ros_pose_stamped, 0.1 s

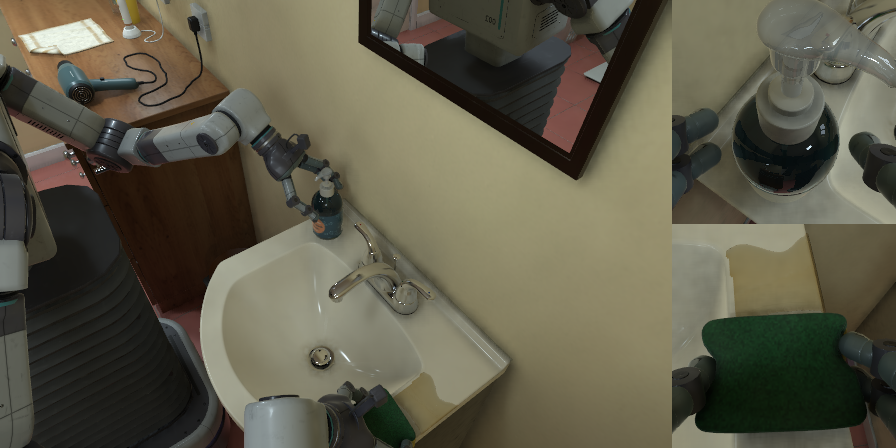R 397 -658 28, 64 -6 -77, -10 -100 0, 73, tips 0 -49 146, 12 41 147, -12 43 147. L 563 -250 87, 38 -64 -67, -86 -50 0, 78, tips 0 49 146, 12 -47 147, -12 -47 147. Camera 192 -834 735, 39 57 -72, 82 -57 0
right_pose: {position: {x: 0.3974, y: -0.6579, z: 0.0275}, orientation: {x: 0.938, y: -0.046, z: 0.342, w: 0.016}}
right_gripper: {position: 0.0734}
right_thumb: {thumb_x: 0.0000, thumb_y: -0.0486, thumb_z: 0.1461}
right_index: {index_x: 0.0115, index_y: 0.0409, index_z: 0.1468}
right_middle: {middle_x: -0.0115, middle_y: 0.0430, middle_z: 0.1470}
left_pose: {position: {x: 0.5629, y: -0.2498, z: 0.0872}, orientation: {x: 0.791, y: -0.456, z: 0.354, w: 0.202}}
left_gripper: {position: 0.0783}
left_thumb: {thumb_x: 0.0000, thumb_y: 0.0486, thumb_z: 0.1456}
left_index: {index_x: 0.0115, index_y: -0.0470, index_z: 0.1467}
left_middle: {middle_x: -0.0115, middle_y: -0.0466, middle_z: 0.1465}

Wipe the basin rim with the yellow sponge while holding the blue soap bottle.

right_pose: {position: {x: 0.3975, y: -0.6577, z: 0.0270}, orientation: {x: 0.939, y: -0.046, z: 0.342, w: 0.016}}
right_gripper: {position: 0.0588}
right_thumb: {thumb_x: 0.0000, thumb_y: -0.0456, thumb_z: 0.1461}
right_index: {index_x: 0.0115, index_y: 0.0374, index_z: 0.1468}
right_middle: {middle_x: -0.0115, middle_y: 0.0382, middle_z: 0.1469}
left_pose: {position: {x: 0.5630, y: -0.2493, z: 0.0878}, orientation: {x: 0.791, y: -0.456, z: 0.354, w: 0.202}}
left_gripper: {position: 0.0788}
left_thumb: {thumb_x: 0.0000, thumb_y: 0.0484, thumb_z: 0.1456}
left_index: {index_x: 0.0115, index_y: -0.0474, index_z: 0.1467}
left_middle: {middle_x: -0.0115, middle_y: -0.0462, middle_z: 0.1465}
